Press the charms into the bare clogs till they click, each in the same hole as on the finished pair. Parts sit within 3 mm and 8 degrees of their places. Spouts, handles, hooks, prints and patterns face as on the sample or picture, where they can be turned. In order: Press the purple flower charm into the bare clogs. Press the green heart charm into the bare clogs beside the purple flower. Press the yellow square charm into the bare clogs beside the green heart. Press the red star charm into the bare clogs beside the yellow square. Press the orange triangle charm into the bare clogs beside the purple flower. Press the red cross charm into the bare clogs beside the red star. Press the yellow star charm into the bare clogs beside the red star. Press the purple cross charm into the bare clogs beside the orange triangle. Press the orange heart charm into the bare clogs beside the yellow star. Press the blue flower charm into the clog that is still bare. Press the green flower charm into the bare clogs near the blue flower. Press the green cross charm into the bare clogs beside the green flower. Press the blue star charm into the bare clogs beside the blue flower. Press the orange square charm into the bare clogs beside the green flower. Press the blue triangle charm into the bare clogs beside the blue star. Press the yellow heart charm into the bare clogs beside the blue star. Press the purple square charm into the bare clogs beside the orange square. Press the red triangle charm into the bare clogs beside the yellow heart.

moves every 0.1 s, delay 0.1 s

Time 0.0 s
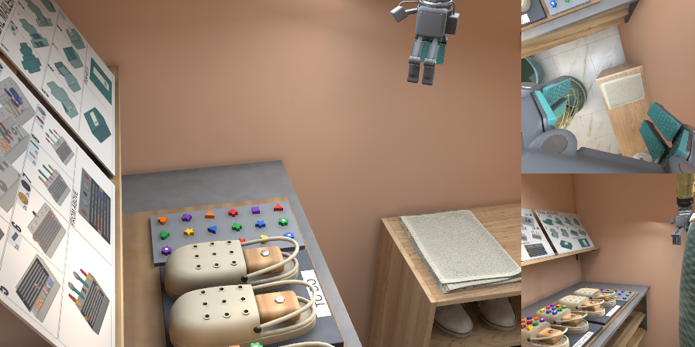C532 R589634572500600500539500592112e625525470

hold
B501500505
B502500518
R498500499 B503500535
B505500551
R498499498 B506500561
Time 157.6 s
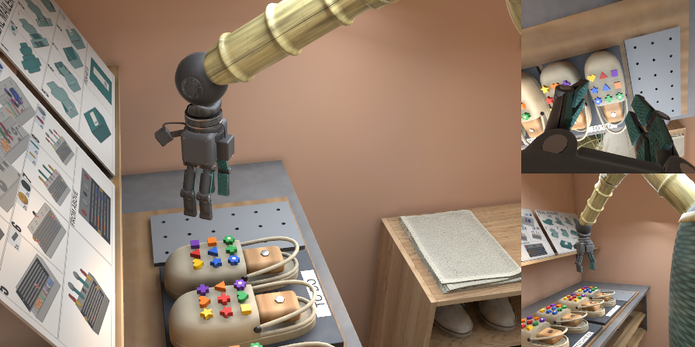C532 R477662494500600500533500595070e575542463

hold
hold
hold
hold
hold
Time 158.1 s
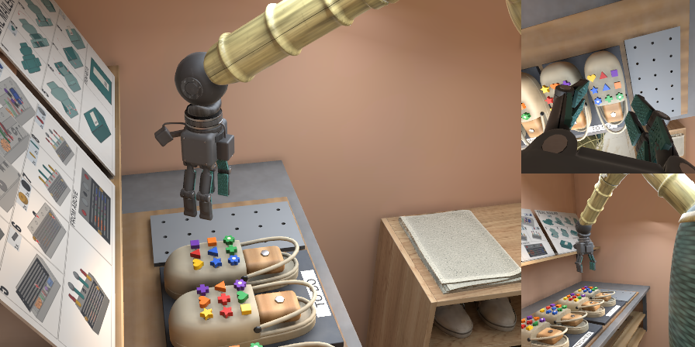C532 R477662494500600500533500595070e575542463

hold
hold
hold
hold
hold
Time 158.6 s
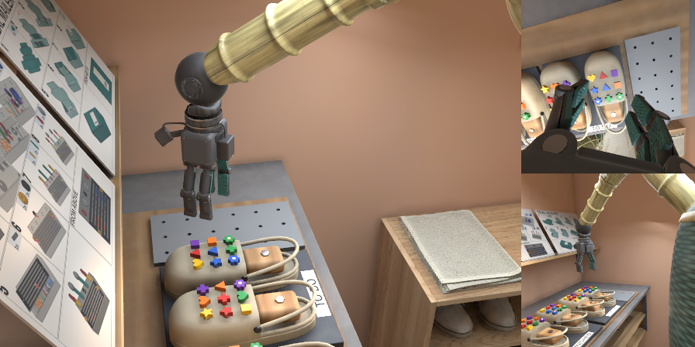C532 R478662494500600500533500595070e575542463

done
